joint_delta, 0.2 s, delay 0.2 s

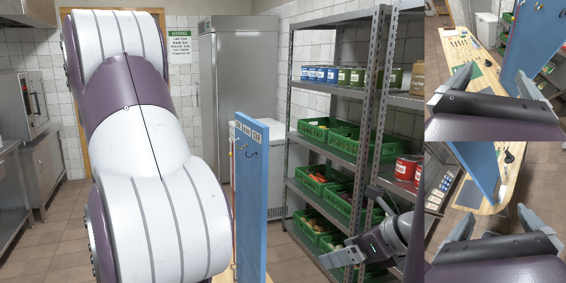R joints 39 -14 47 140 -78 -46 -164, 311 -191 304, 63 40 -67, 47 -88 -9, 94. L joints 16 -15 45 130 -53 -58 -168, 426 138 405, 82 -47 -33, -52 -85 -8, 94. Torso joints 886. Base. Camera -184 170 724, 95 -17 -28, -18 -98 -3

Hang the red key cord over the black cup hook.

R501502509495506498491500 L492643425342342483633431 T503 B500500500
